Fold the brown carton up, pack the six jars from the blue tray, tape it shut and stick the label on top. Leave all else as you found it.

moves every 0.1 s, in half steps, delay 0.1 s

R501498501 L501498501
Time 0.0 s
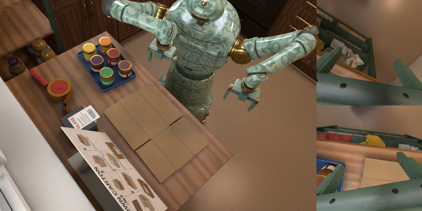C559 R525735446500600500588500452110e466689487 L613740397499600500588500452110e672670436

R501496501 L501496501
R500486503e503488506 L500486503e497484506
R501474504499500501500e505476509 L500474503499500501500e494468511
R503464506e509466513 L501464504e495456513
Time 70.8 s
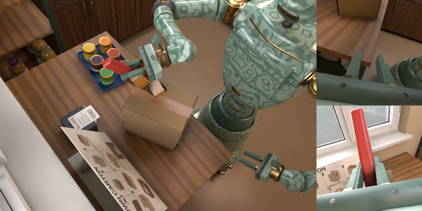C559 R483665375408524468465490593022e519670463 L612751340431542559565500576030e704680315

B508459523
B510450528
B511443532
B512438535
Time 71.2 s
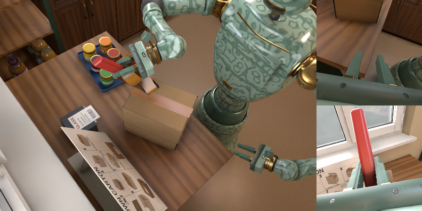C559 R474666377411524461458490590022e502670467 L605751350427542554559500581030e699680333

B513435537
B514433537
B514434536
B513437535
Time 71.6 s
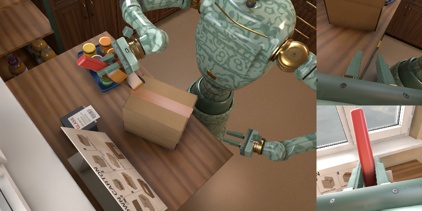C559 R461666378416524452449490585022e479670470 L594751365422542545550500587030e689680359

B512442532
B510449529
B508457524
B506467518
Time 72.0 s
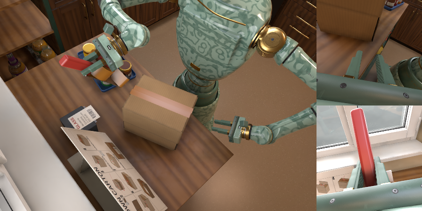C559 R450666377421525445441490580022e461670470 L583751377418543538542500591030e679680378

B504478512
B502489506
hold
hold
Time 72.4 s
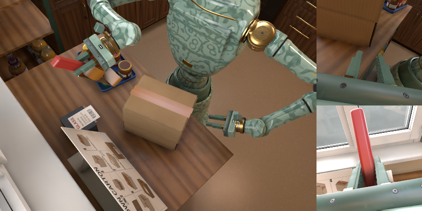C559 R446666377422524442439490578022e456670470 L579751381417543535539500592030e677680382

hold
hold
hold
hold
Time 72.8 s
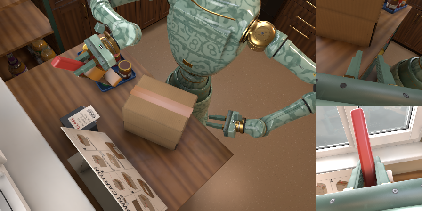C559 R446666377422524442439490578022e456670471 L579751380417543536539500592030e676680383

R465544533504518477500
R429592564504538455500
R415614585505548446500
R422612592503552448500
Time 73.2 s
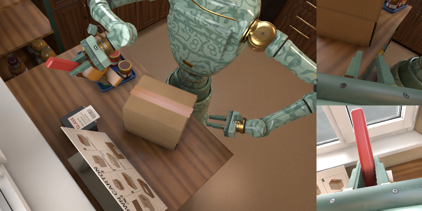C559 R437678385420541456452500588022e454676475 L580751380417542536539500592030e676680382

R432610597502556452500e486528535
R439608601500558456500
R442608604500560459500
R444608607498562460500
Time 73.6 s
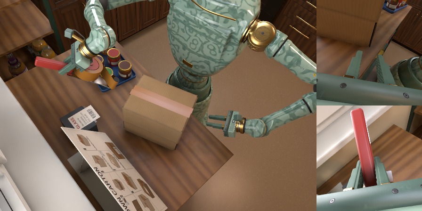C559 R422701405427567487492511599022e451683483 L580751380417542536539500592030e677680382

R449606606498564463500
R453606605497566467500
R457604606498568472500
R460604606497570473500
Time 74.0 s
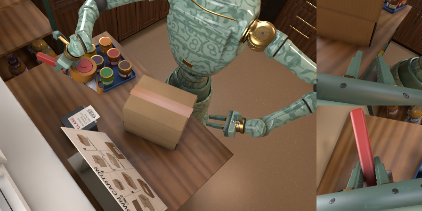C559 R411725426447583516541509591022e449688490 L580751380417542536539500592030e677680382

R463600604497572476500
R467596594498570480500
R481586559499544487500
R495574521
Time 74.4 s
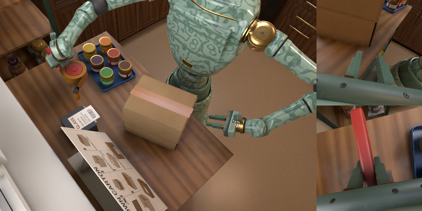C559 R403747447474590536581500558022e450694492 L580751380417543535539500592030e676680382

R503564500499500499500
R503556497
R503542497
R503528497494496500538
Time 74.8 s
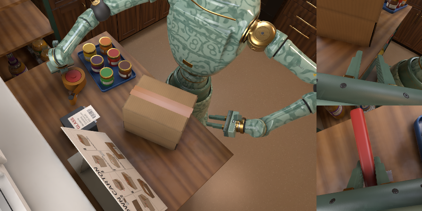C559 R402761448476590537583499556022e453699489 L580751380417543536539500592030e676680382

R503512497
R501504499
hold
hold
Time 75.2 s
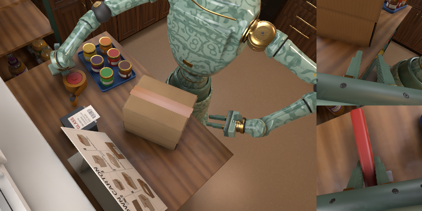C559 R403763448476591535582500557022e453700490 L580751380417542536539500592030e676680382

R500500500
R500498500500500500500
hold
hold
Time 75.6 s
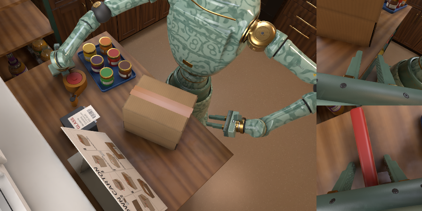C559 R403764448476591535582500557060e453700489 L580751381417542536539500592030e676680382

hold
R501498501
R503490497 L497502503
R515450481 L481516509
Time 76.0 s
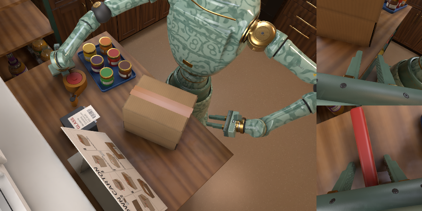C559 R403763447476591535582500557060e453700489 L579751381417542536539500592030e676681382

R529408464500500500460 L463532519
R548390460500500500460e486454497 L454540521
R561390465500500500460e484448498 L457538521
R572394468500502500480e487442495 L473522515
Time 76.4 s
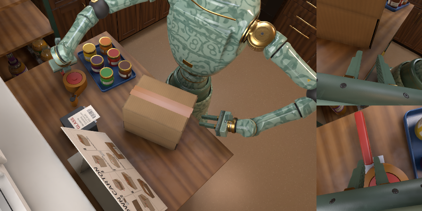C559 R412742440475591534582501557006e450691490 L571759385417542536540500592030e670688378

R577398468e489424488
R582398470501500499500e492398486
R583402471e499386479 L501500501
R587410470e511386473
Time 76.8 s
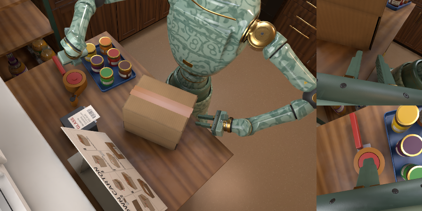C559 R427724434474591534582501558000e449678488 L570760385417542536539500592030e669689377

R592418469500502497500e519398468
R597430466496498496500
R602442462495492494500
R609454458489484491500 L500498500
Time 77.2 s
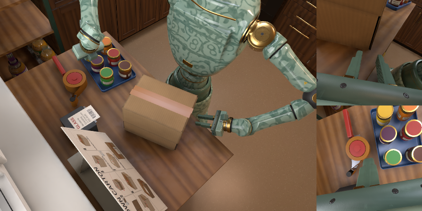C559 R449707426475592531580501560000e453655481 L569760385417542536539500592030e669689377

R615464455486478488500
R620474453483476488500
R623484450483476488500
R628490449483476488500e526504451
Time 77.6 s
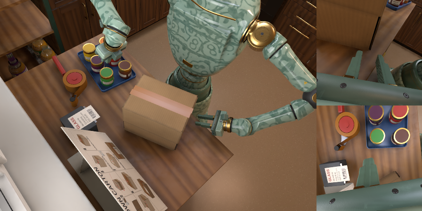C559 R473701417478596517569503572000e457650474 L569760385417542536539500592030e669689377

R629490450483476488500e529512446
R629492450483476488500e534510443
R629492450482476487500e542510439
R630492449482476487500
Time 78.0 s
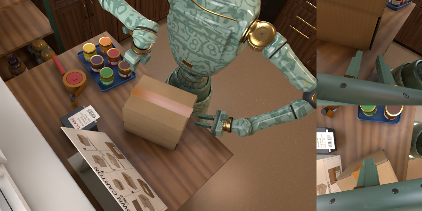C559 R500699406484599502556507583000e465652462 L569760385417543536539500592030e669689377

R630490449483476488500
R630490452482474490500
R623492456482476490500
R579496473489486491500e535522464
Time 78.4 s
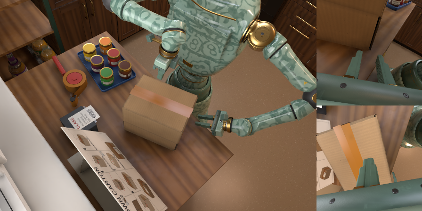C559 R527698396492599489541514590000e477654450 L569760385417542536539500592030e669689377

R530498488e512516486
R503500497497498497500
hold
hold
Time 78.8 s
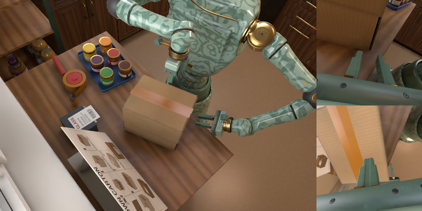C559 R530697395494599486539515591000e478656448 L569760385417543536539500592030e669689377

R498530504 L493500504
R493560507 L483502511
R488574508 L478504515
R491568508500498500500 L480502514
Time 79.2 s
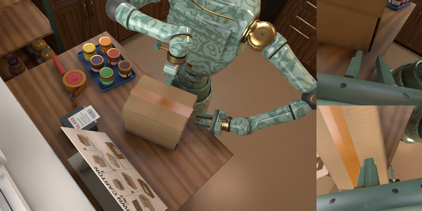C559 R529708396494599486539515591000e476663448 L566761387417542536539500592030e667690376

R496552507 L481502512
R498534504 L480502511500498500500
R501518501 L476502512
L470502515
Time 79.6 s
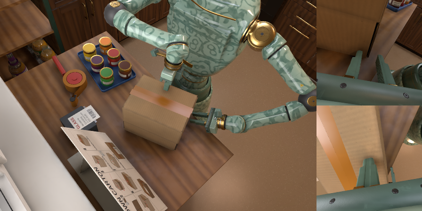C559 R528714397494599485538516591000e474668449 L563761389416542535539500592030e666692375

L467500515
L468498513
L478498509
hold
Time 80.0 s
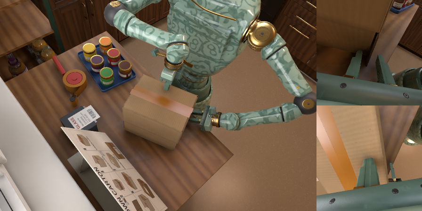C559 R528714397494599486538516591000e474668449 L557761392416543535538500592030e661695373

hold
L497498500501502501470
hold
hold
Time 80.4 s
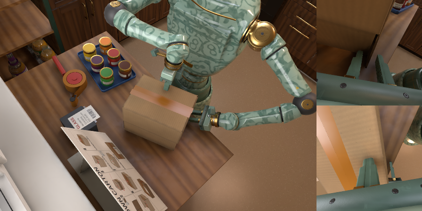C559 R528714397494599486538516591000e474668449 L557762392417542535539500592003e661695373

hold
L496496501500500500500
hold
hold
R452494501506518497540
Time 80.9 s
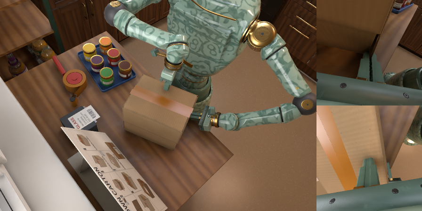C559 R528714397494599486538516591000e474668449 L557762392417542536539500592002e661695373

R402470501509534495540e459482538
R374452500509542492540
R381442505509542492540
R387446508510542493540
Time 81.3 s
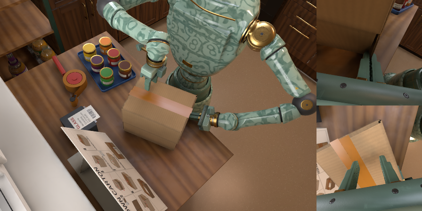C559 R509707397496600493559508580057e468664455 L556761392417542535539500592002e661695373

R391456512510542493515 L503498503
R399480527507544496500 L503480509510500496500
R411504545503544497500 L507458516523500492500
R424532566501544499500 L509434524537500487500
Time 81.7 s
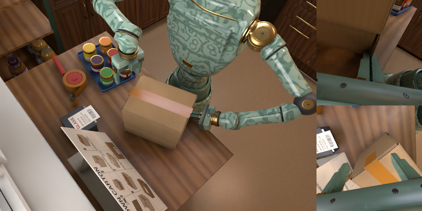C559 R485701402500600499584501555087e458657469 L557757393418542538538491592002e661692372

R434554579501544499500 L510414529549500482500e505442490
R441570586501544501500 L510400529559502478500
R443576589501540501500 L509392522567502475500
R448580587500536500500 L507394513573504473500
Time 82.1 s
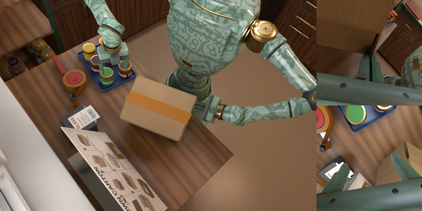C559 R471715419500600500597500526087e449664488 L559738398425537554532449580002e663680371

R448584585500532500500 L503400503577504471500
R448586585501530499500 L495414489580502469500
R451578579501528499500 L489432474583502469500e465490478
R470548550501518501500 L484456460583502469500
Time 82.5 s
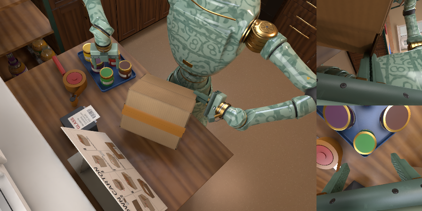C559 R461731435500600500600500506087e446672503 L559721397432521570517411543002e661677370

R490518518 L480470447580500469500
L475444436582498467500
R501498499500500500500 L471410428582498467500
L466408423580500469500e461488485
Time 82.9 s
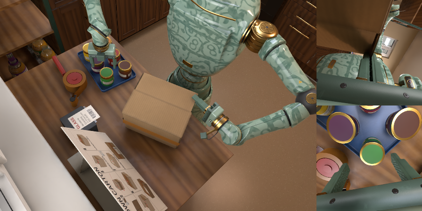C559 R459735438500600500600500500087e445675510 L553708383433490574488404476002e649677364

L464432418580500469500e454494483
R500500500 L464470415580500469500e450508484
L464502415579498467500e449520487
L466532423575498468500e447532490
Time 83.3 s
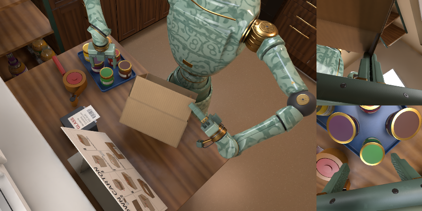C559 R459735438500600500600500500087e445674510 L545700365428467561467439428002e639678360

L468554431567498470500e451546494
L475568441562498472500e462556500
L479572451555498476500
L485566467543498482500
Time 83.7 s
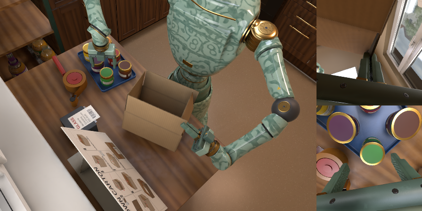C559 R459735438500600500600500500087e445674510 L540712352420458544459485410002e629688360

L491552478529498487500
L496530490514498492500
L499510499506500497500
hold
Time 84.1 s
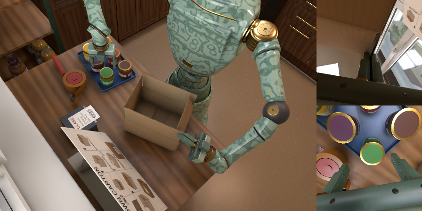C559 R459735439500600500600500500087e445674510 L538719349417458537459500409002e626692361

hold
hold
hold
R507530499
R513560499
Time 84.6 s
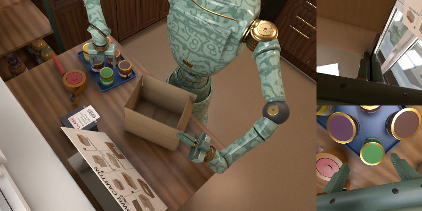C559 R459737438500600500600500500087e445675509 L538719349417458537459499409002e626692360

R514570498
R511564498
R506556500
R501548501
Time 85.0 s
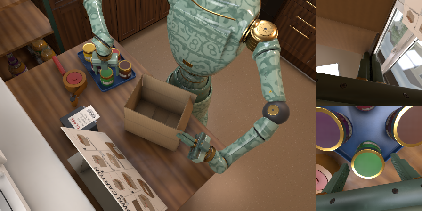C559 R461751438500600500600500500087e446682507 L538719349417458537459500409002e626692360

R501528501
hold
L501500501
R501498501500500500460
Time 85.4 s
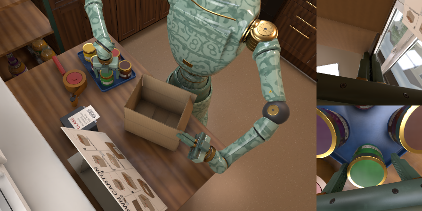C559 R461755438500600500600500500087e446684507 L538719349417458537459500409002e626692360

R500498500500500500460
R500498500500500500460
R500498500500500500490
R500498500500500500490
R500498500500500500490
hold
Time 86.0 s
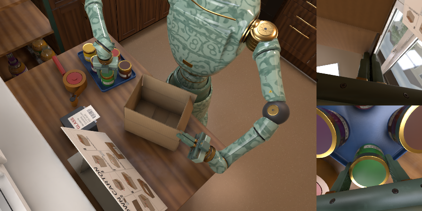C559 R461755438500600500600500500065e446684507 L538719349417458537459500409002e626692361

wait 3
R501444501
R501388499
R505362487
R508370476500502500500
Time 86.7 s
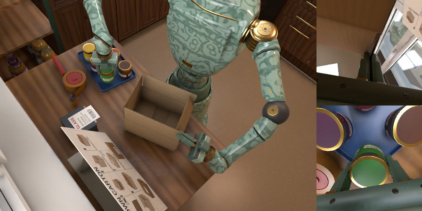C559 R461744438500600500600500500065e446679508 L538719349417458538459500409002e626692360

R516382452500510500500
R523392431500516500500
R530400415500518500500
R533404406499518501500
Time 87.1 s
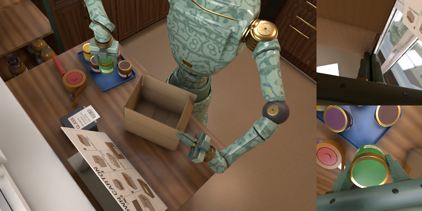C559 R464719429500600500600500494065e446666499 L538719349417458538459500409002e626692361

R534418399499518501500
R537434394499520501500
R543450388499522501500
R553464390499522501500
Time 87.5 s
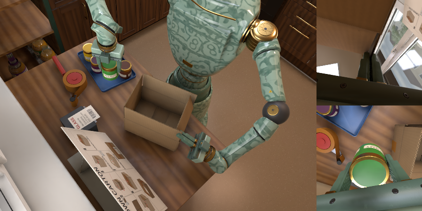C559 R473701405500600501598500478065e458652472 L538719349417458537459500409002e626692360

R574478406497518503500
R594486422496514501500
R611494437497510500500
R621502447497506500500
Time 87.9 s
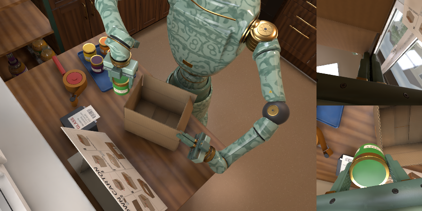C559 R490697386500600501594500466065e474649454 L538719349417458537459500409002e626692361

R623506453497506500500
R619514457497506500500
R589544469500504500500
R552580482500502500500
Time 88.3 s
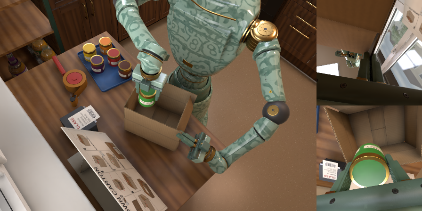C559 R515700376500600500592500462065e490650442 L538719349417458537459500409002e626692361

R520610489
R503628494
R497634497
R497634497
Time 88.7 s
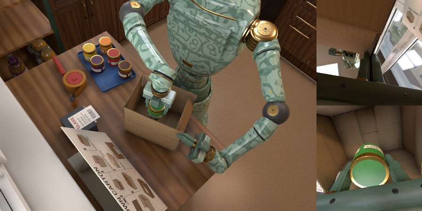C559 R519724373500600501592500461065e490665439 L538719349417458537459500409002e626692360

R496628498
R497618503
R498588504
R500556503
